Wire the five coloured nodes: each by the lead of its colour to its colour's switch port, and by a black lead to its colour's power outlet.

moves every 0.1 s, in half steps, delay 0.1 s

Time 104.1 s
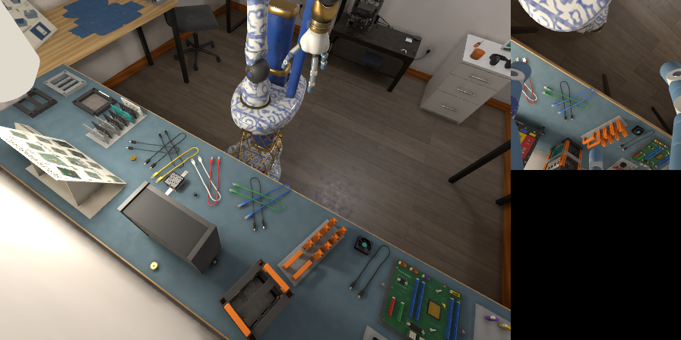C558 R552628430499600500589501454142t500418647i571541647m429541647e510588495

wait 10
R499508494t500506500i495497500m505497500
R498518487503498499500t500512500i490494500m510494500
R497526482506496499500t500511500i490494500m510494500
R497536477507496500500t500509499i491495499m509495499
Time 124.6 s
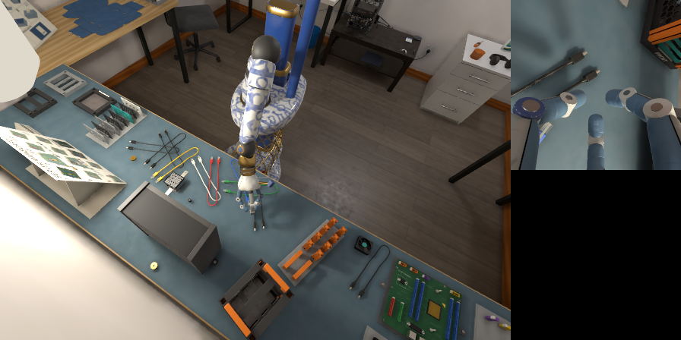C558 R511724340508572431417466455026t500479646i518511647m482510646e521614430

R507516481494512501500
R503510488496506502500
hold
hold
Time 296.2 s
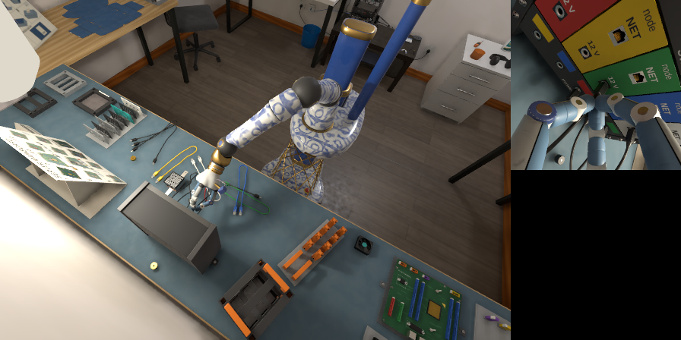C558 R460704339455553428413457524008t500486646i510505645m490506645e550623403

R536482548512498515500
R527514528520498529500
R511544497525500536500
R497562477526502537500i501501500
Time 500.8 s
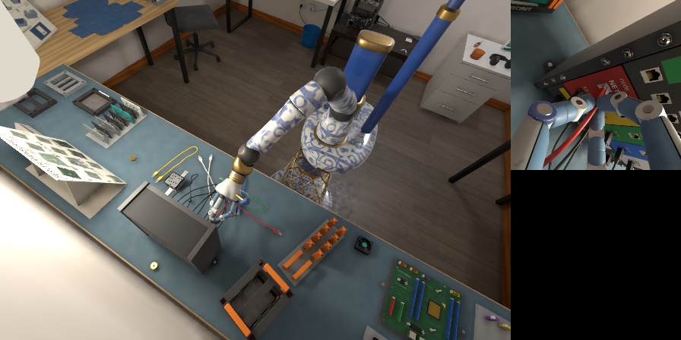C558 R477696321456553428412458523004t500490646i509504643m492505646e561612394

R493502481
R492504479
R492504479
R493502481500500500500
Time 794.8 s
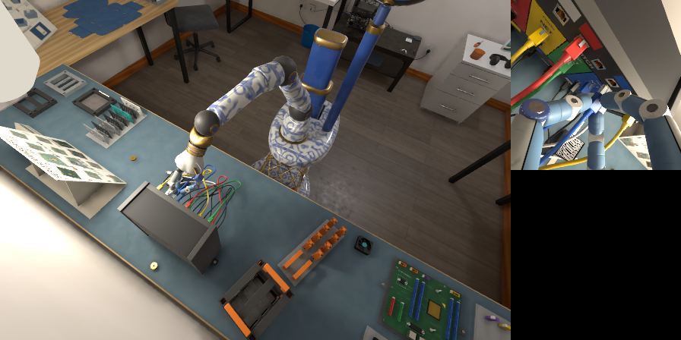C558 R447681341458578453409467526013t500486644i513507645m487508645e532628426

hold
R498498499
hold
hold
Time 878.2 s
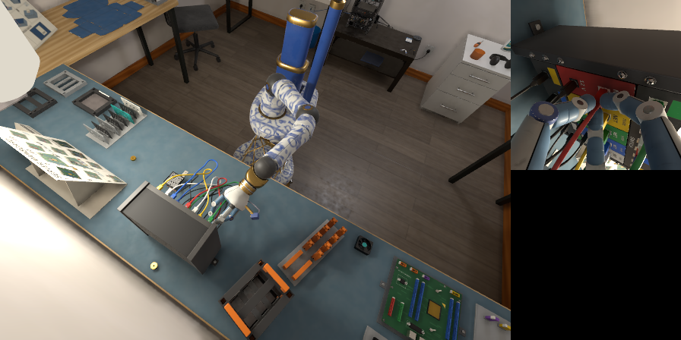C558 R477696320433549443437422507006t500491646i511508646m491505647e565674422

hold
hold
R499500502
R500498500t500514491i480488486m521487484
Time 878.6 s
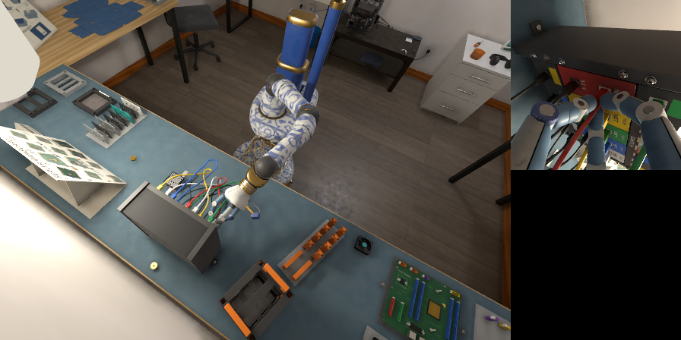C558 R477696320433549443437422507005t500492646i511507646m491506647e565674422

R500500500t500500498i495496496m506496494
Rt500489501i506502501m494503499
Rt500488501i508503501m493504499
Rt500489502i508504502m493505500
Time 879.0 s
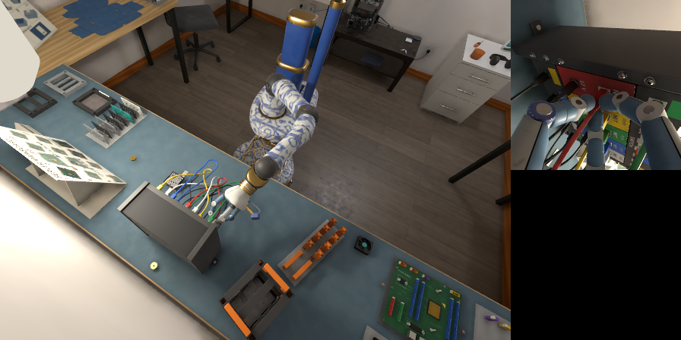C558 R477696320433549444437422507013t500486646i512507646m487507646e565674422

R500498500t500496501i504502501m496503501
R500496500t500497500i504502500m496502500
R503494502m498501500
R510488511t500497500i503502500m497502500
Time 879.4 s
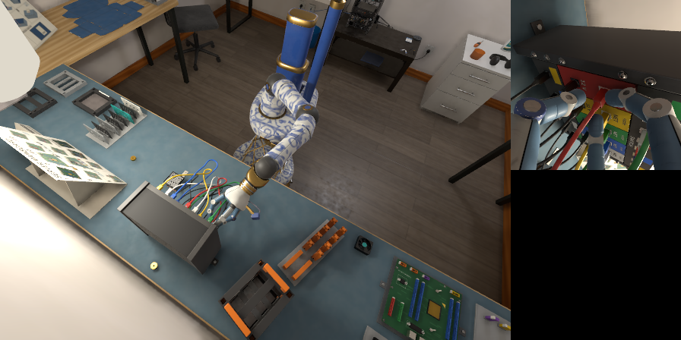C558 R478696320433549444437422506028t500478647i519511647m481511647e565674422

R519482526t500498500m498501500
R526476537t500497500i503502500m497502500
R530474542500502500500
R530472539t500497500i502501500m498501500
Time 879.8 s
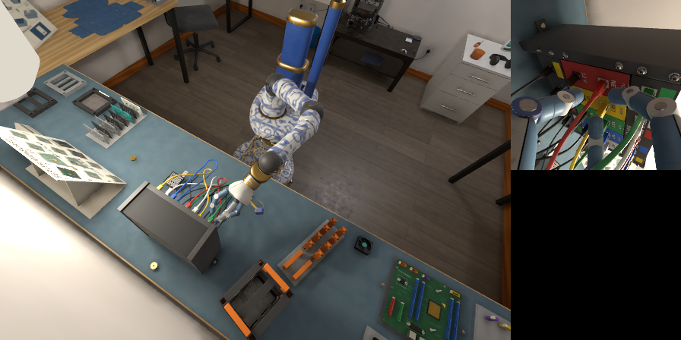C558 R482692326433549444437422506034t500475647i522513647m478513647e573668427

R530472539
R529470541t500499500
R533470541e541482532
R532472540e540486534
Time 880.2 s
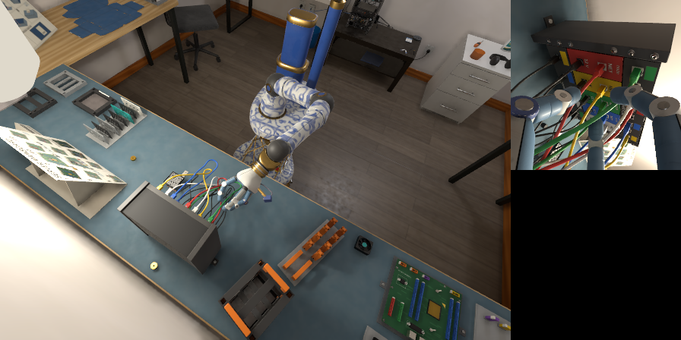C558 R489686334433549444437422507038t500473647i523513647m477513647e582663434

R531474538
R523474531498502499500t500497500i503502500m497502500
R517476522495506497500
R509476515490512494500
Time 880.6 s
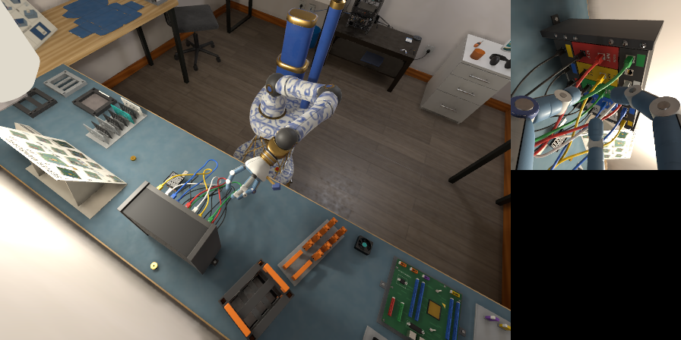C558 R495681342433549444437423508041t500471647i524514647m476514647e588660439

R506470513483520490500
R508458514473528486500
R507452516467532485500
R508450514464534485500
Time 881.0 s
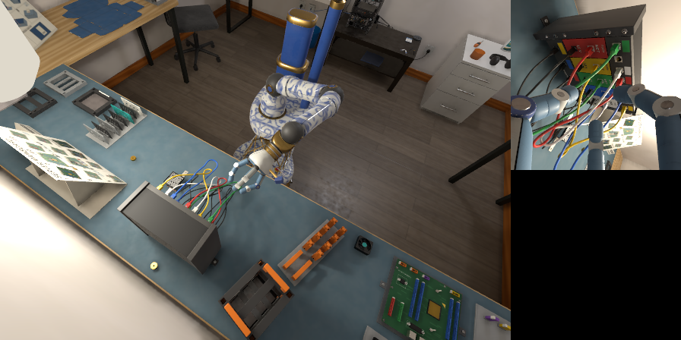C558 R496673345428547448434431530044t500470647i526515647m474515647e590664439

R507452516464534490500
R506458513468530495500
R505464510473526495500
R502470508479520496500
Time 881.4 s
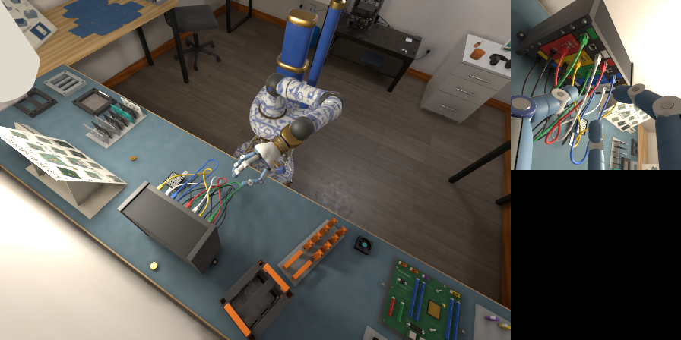C558 R497663348420540455440447560044t500470647i526515647m474515647e591671437

R501478506486512501500
R501486503492508502500
hold
hold
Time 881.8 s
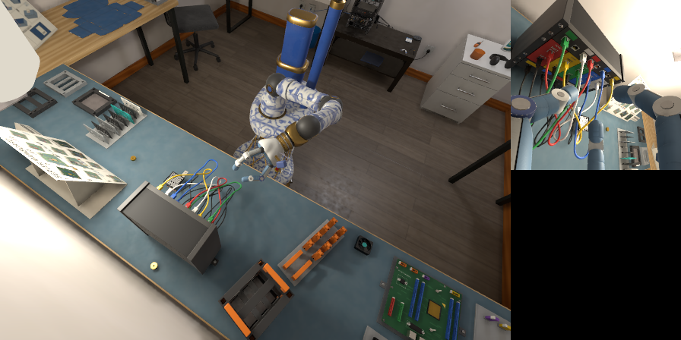C558 R498659349417536458445453569044t500470647i526515647m474515647e591673436

hold
hold
hold
hold
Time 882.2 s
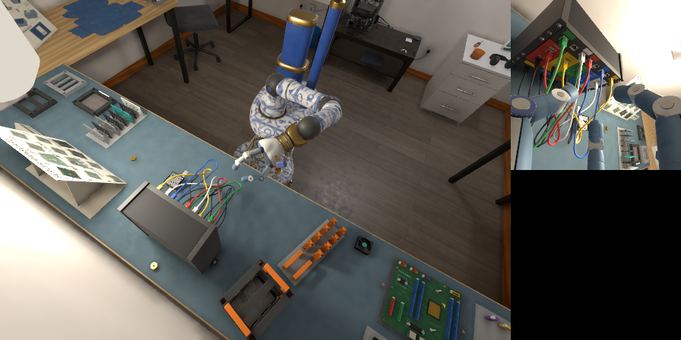C558 R498659349416536459445453569044t500470647i526515647m474515647e591673436

hold
hold
hold
hold
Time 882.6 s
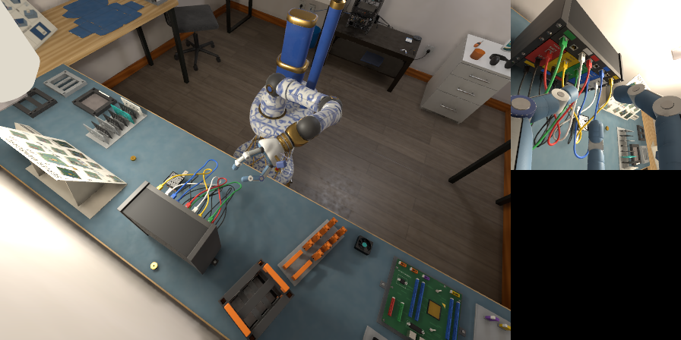C558 R498659349416536459445453569044t500470647i526515647m474515647e591673436

done
